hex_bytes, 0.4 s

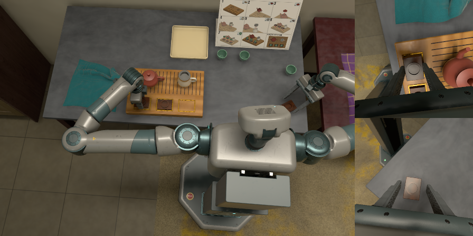R 535 1415 546, -36 91 -19, -46 0 89, 75. L -208 1393 558, 0 100 -1, 6 1 100, 53. Base. Camera 2264, -2 95 32, 100 2 0

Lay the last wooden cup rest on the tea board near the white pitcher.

8008008008008008006A07F380280C800800800AFA800800800
